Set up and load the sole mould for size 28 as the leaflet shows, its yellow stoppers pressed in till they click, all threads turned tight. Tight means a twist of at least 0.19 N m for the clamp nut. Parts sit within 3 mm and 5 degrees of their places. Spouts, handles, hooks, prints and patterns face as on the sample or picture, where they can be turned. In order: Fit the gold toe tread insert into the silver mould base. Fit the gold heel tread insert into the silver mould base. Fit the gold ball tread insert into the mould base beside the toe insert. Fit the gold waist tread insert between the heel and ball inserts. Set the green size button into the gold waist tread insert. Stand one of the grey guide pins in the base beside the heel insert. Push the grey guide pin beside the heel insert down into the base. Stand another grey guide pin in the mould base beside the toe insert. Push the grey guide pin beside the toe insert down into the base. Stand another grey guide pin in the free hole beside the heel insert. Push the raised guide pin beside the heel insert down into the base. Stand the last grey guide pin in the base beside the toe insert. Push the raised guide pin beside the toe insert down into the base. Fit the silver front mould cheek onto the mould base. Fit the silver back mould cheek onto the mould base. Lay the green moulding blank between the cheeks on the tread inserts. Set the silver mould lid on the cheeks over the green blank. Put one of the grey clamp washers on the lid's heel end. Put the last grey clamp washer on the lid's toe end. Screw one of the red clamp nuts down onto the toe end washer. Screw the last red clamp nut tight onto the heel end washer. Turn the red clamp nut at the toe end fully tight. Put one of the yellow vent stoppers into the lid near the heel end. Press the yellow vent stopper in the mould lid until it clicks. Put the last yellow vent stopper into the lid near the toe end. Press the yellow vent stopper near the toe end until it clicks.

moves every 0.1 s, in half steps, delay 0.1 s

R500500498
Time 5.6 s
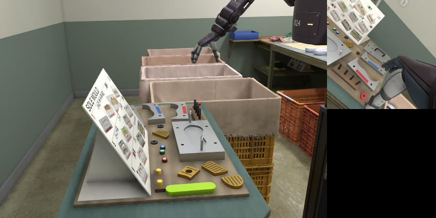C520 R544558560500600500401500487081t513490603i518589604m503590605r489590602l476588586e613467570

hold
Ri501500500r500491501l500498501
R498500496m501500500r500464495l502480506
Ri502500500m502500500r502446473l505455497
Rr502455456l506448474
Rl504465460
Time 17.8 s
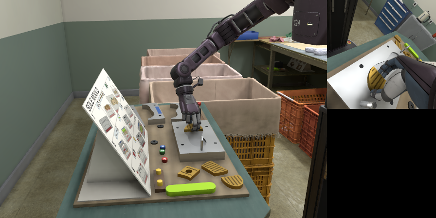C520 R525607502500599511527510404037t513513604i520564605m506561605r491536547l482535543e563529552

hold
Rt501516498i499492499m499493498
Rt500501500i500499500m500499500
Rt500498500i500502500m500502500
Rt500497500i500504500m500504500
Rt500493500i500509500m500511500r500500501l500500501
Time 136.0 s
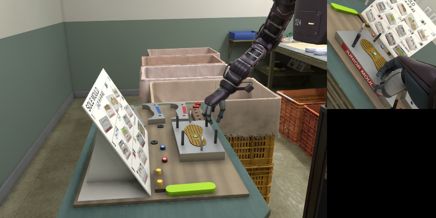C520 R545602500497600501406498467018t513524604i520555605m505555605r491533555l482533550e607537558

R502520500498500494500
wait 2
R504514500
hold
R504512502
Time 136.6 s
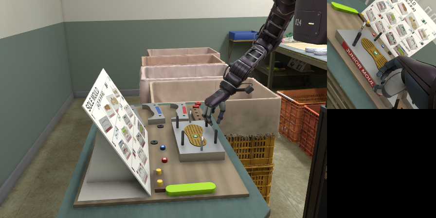C520 R545602500498600501406498467018t513524604i520555605m505555605r491534556l482533550e607537558

hold
hold
hold
R500490498500500498500t499487500i500513500m500513500
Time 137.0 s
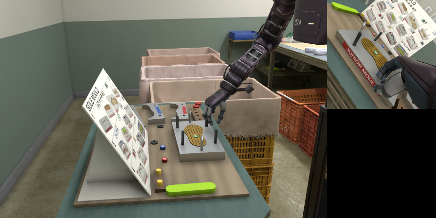C520 R545602500498600501406498467018t513524604i520555605m505555605r491534556l482533550e607537558

R498466496500500500500t499482500i500518500m500518500
R491438485500502500500i500516500
R486424479500506498500
R472428498502512494500r500500499
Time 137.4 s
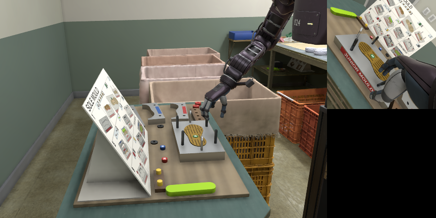C520 R544593498498600501405499469052t512507604i520572605m505572605r491534556l482533550e605535560

R459446531503518492500
R452472566503518490500
R455494589501516492500
R454502597501516492500
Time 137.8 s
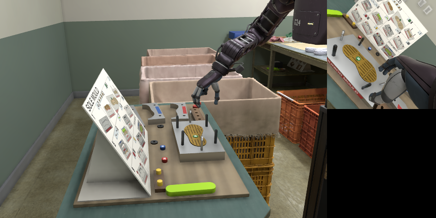C520 R536586509504600502402504479054t512506604i520573605m505573605r491534555l482533550e599527565

R452504598501518492500e475428532
R452512594501516492500
R454522595500514494500
R458532595500514496500
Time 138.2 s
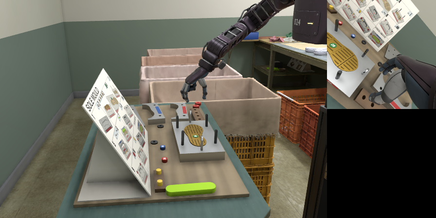C520 R528588528509600501401510489054t512506604i520573605m505573605r491534555l482533550e594516570

R460538593500512496500
R465546589502510496500
R467550586502510496500
R472552574500508496500
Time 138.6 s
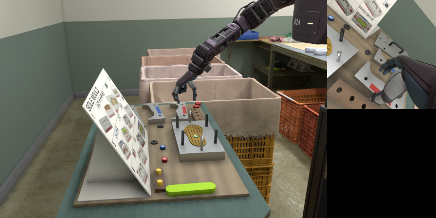C520 R521597546512599501401512497054t512506604i520573605m505573605r491534555l482533550e592517569

R477550558500506498500
R487542537500504498500
R495530516
R498514504
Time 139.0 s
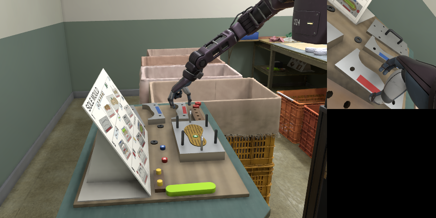C520 R518605555514599500401514500054t512506604i520573605m505573605r491534555l482533550e590522567

R500506498
hold
hold
hold
R500512498
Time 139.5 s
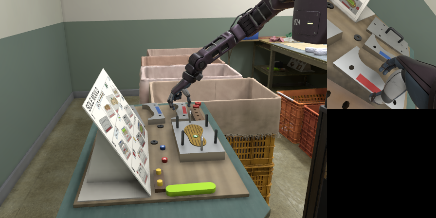C520 R518606555514599500401514500054t512506604i520573605m505573605r491534555l482533550e590523566

R500524498
R502530498502502500500
R502524498
R502514496
